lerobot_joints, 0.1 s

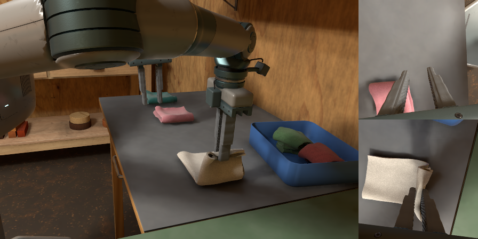R joints 107 29 -107 89 -74 80 38, 657 -145 880, -1 4 -100, 31 -95 -4, 13. L joints 114 38 -104 128 102 -81 15, 472 156 912, 7 2 -100, -95 -32 -7, 38. Torso joints 567. Base. Camera 544 -786 1203, 2 94 -35, 100 -1 3
{"right_j1.pos": 106.6, "right_j2.pos": 28.9, "right_j3.pos": -107.3, "right_j4.pos": 89.2, "right_j5.pos": -73.5, "right_j6.pos": 79.5, "right_j7.pos": 38.4, "right_grip.pos": 10, "left_j1.pos": 114.5, "left_j2.pos": 38.3, "left_j3.pos": -103.6, "left_j4.pos": 128.4, "left_j5.pos": 102.0, "left_j6.pos": -81.1, "left_j7.pos": 15.5, "left_grip.pos": 30, "t1.pos": 566.5, "forward.pos": 0.0, "left.pos": 0.0, "turn_left.pos": 0.0}

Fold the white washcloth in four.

{"right_j1.pos": 106.7, "right_j2.pos": 28.4, "right_j3.pos": -107.2, "right_j4.pos": 89.4, "right_j5.pos": -73.4, "right_j6.pos": 79.6, "right_j7.pos": 39.0, "right_grip.pos": 10, "left_j1.pos": 114.5, "left_j2.pos": 38.3, "left_j3.pos": -103.6, "left_j4.pos": 128.4, "left_j5.pos": 102.0, "left_j6.pos": -81.0, "left_j7.pos": 15.5, "left_grip.pos": 30, "t1.pos": 566.5, "forward.pos": 0.0, "left.pos": -0.1, "turn_left.pos": 0.0}
